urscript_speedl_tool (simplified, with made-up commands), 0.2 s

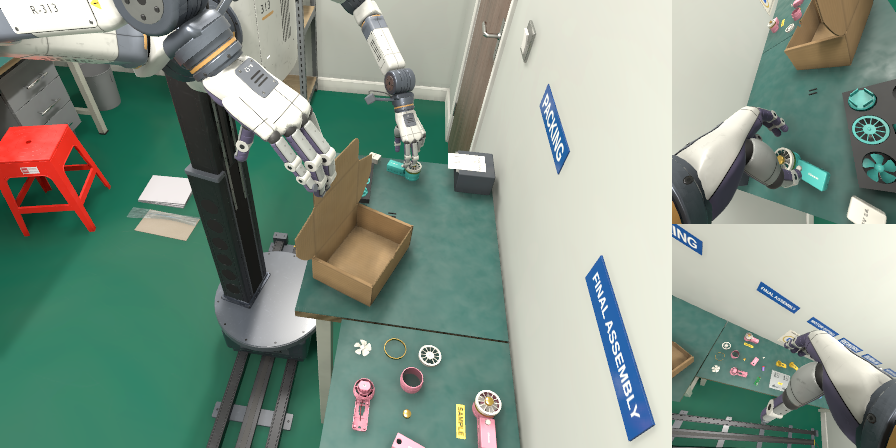R -63 358 434, 0 100 0, 93 0 -36, 96, tips 15 -12 123, 21 106 124, 4 106 125, -13 107 122, -28 104 102. L 213 874 1102, 0 100 1, -34 -1 94, 64, tips 15 -8 124, 24 -86 125, 6 -86 125, -10 -41 66, -22 -39 60. Base. Camera 965, 0 73 68, 100 -1 0

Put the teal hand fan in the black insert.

right: speedl(in_tool([0.000, 0.000, 0.000, 0.00, 0.00, 0.00]), a=5)
right: rq_move(0)
right: set_thumb([0.000, 0.000, 0.000])
right: set_index([0.000, 0.000, 0.000])
right: set_middle([0.000, 0.000, 0.000])
right: set_ring([0.000, 0.000, 0.000])
right: set_little([0.000, 0.000, 0.000])
left: speedl(in_tool([-0.141, -0.011, -0.015, 0.03, -0.01, 0.60]), a=5)
left: rq_move(87)
left: set_thumb([0.000, 0.000, 0.000])
left: set_index([0.000, 0.000, 0.000])
left: set_middle([0.000, 0.000, 0.000])
left: set_ring([0.000, 0.000, 0.000])
left: set_little([0.000, 0.000, 0.000])
set_base([0.000, 0.000, 0.00])
